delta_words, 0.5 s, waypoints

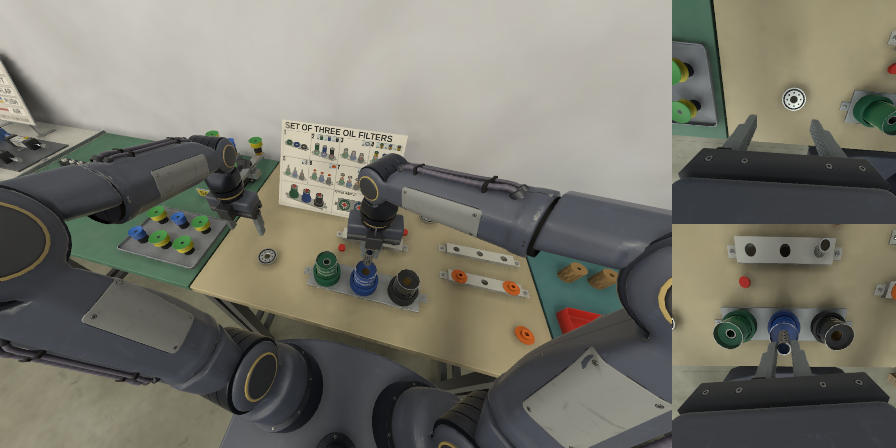R 82 461 297, 0 100 0, 99 0 -16, 19. L -241 470 381, 0 100 0, 97 0 -25, 77. Base. Camera 621, 0 77 64, 100 0 0

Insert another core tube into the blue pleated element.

R left 2 down 7 near 10 tipaway 0 close 8 L right 0 tipaway 0 B500500500
